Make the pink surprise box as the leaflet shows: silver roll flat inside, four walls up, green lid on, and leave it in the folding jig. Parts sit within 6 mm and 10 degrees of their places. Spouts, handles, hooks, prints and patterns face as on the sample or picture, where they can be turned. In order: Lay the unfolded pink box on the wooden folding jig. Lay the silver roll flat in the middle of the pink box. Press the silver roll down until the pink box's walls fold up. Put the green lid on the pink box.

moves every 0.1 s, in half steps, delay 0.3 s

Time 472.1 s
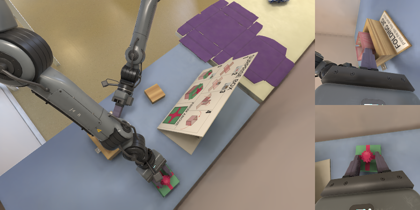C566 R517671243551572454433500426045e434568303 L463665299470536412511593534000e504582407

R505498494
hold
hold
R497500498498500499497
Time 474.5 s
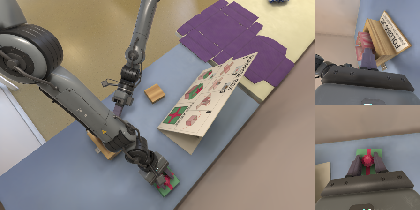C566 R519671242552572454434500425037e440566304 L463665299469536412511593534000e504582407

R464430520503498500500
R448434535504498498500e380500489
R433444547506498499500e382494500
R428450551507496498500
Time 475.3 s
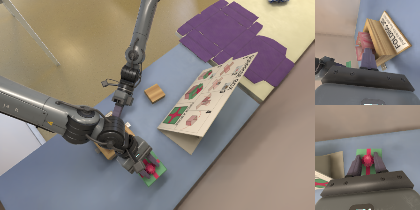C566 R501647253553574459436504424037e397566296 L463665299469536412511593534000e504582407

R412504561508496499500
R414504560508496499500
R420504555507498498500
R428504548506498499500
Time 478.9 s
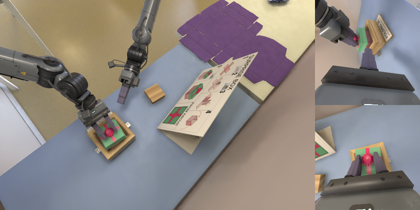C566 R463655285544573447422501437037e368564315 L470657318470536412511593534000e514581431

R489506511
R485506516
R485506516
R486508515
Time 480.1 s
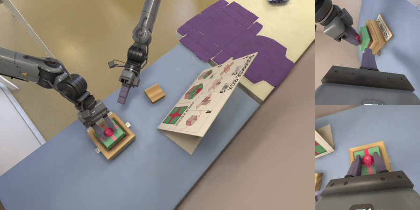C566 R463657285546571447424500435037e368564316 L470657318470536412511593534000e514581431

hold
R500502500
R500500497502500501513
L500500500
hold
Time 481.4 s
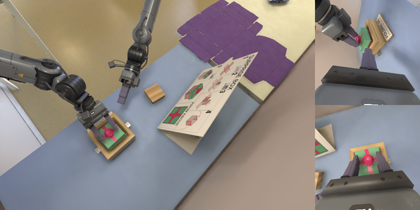C566 R463656285546572449425500433050e367563314 L470657318470536412511593534000e514581431

R468452538
R474464530
R484480518
R494492508
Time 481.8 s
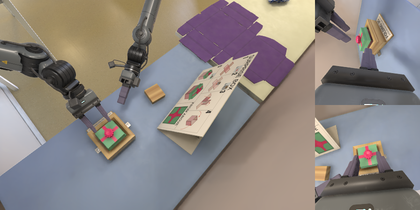C566 R456644291546572449426500433050e359556314 L470657318470536412511593534000e514581431

hold
hold
hold
hold
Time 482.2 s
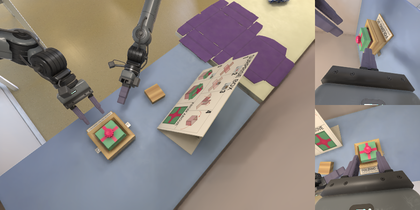C566 R452639296546572449426500433050e355553314 L470657318470536412511593534000e514581431

hold
hold
R502502501
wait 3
L500500500500500500540
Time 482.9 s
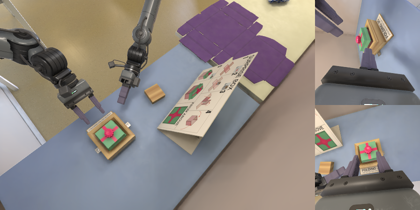C566 R453639296546572449425500433050e355553315 L470657318470536412511593534000e514581431

L500500500500500500540
L500500500500500500540
L500500500500500500540
L500500500500500500540
L500500500500500500527
hold
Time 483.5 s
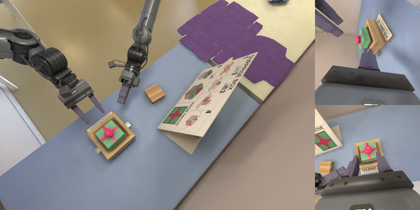C566 R453639296546572449425500433050e355554315 L470657318470536412511593534003e514581431

hold
hold
hold
hold
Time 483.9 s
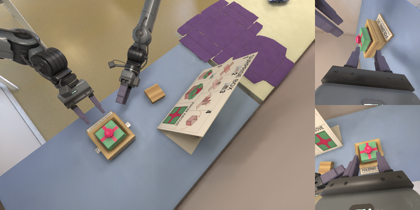C566 R453639296546572448425500433050e355554315 L470657318470536412511593534045e514581431

hold
hold
hold
hold
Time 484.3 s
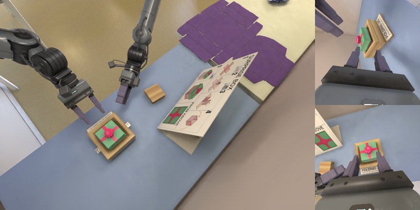C566 R453639296546572448425500433050e355554315 L470657318470536412511593534045e514581431

hold
hold
hold
hold
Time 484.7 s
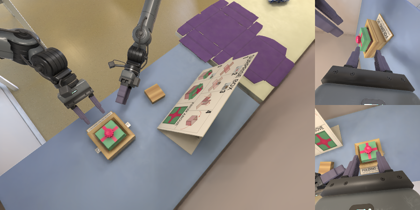C566 R453639296546572448425500433050e355554315 L470657318470536412511593534045e514581431

done
